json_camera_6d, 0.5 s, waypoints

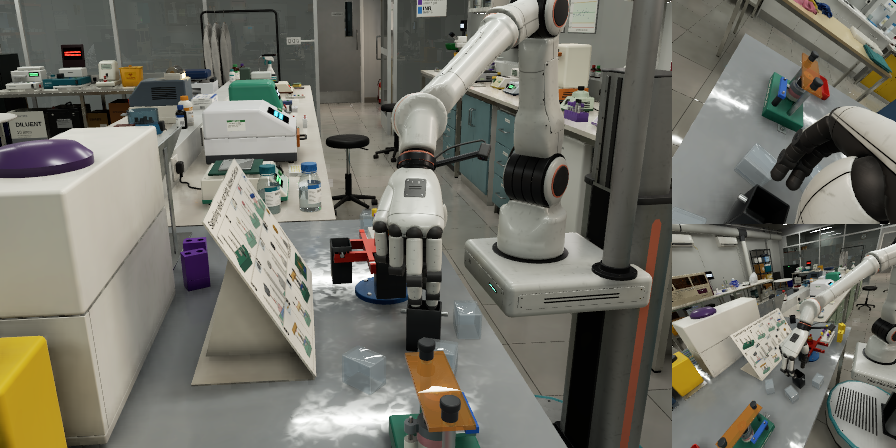R 146 105 996, 3 95 31, -20 31 -93, 49, tips 21 31 177, 34 101 178, 9 103 177, -14 57 94, -30 56 84. Base. Camera 1374, -2 -95 -31
{"arm": {"position": [0.146, 0.105, 0.996], "rotation": [0.980, 0.028, -0.198, -0.197, 0.309, -0.930], "gripper": 0.049, "thumb": [0.021, 0.031, 0.177], "index": [0.034, 0.101, 0.178], "middle": [0.009, 0.103, 0.177], "ring": [-0.014, 0.057, 0.094], "little": [-0.030, 0.056, 0.084]}, "base": [0.000, 0.000, 0.000]}

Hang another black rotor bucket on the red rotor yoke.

{"arm": {"position": [0.148, 0.132, 1.005], "rotation": [0.977, 0.032, -0.209, -0.208, 0.306, -0.929], "gripper": 0.033, "thumb": [0.021, 0.039, 0.177], "index": [0.034, 0.090, 0.178], "middle": [0.009, 0.095, 0.178], "ring": [-0.014, 0.057, 0.093], "little": [-0.030, 0.056, 0.084]}, "base": [0.000, 0.000, 0.000]}
